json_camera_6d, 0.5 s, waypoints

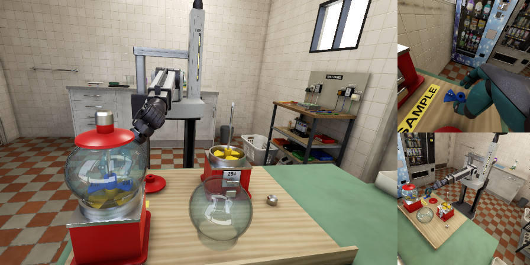R -269 143 618, 0 99 -12, -99 -2 -12, 40, tips 15 20 122, 23 75 123, 6 75 123, -8 31 79, -18 32 70. Base. Camera 401, 6 -95 -32
{"arm": {"position": [-0.269, 0.143, 0.618], "rotation": [0.123, -0.115, -0.986, -0.992, -0.018, -0.122], "gripper": 0.040, "thumb": [0.015, 0.020, 0.122], "index": [0.023, 0.075, 0.123], "middle": [0.006, 0.075, 0.123], "ring": [-0.008, 0.031, 0.079], "little": [-0.018, 0.032, 0.070]}, "base": [0.000, 0.000, 0.000]}

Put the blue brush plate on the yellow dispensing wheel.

{"arm": {"position": [-0.270, 0.163, 0.624], "rotation": [0.123, -0.115, -0.986, -0.992, -0.018, -0.121], "gripper": 0.040, "thumb": [0.015, 0.020, 0.122], "index": [0.023, 0.075, 0.123], "middle": [0.006, 0.075, 0.123], "ring": [-0.008, 0.031, 0.078], "little": [-0.018, 0.032, 0.071]}, "base": [0.000, 0.000, 0.000]}
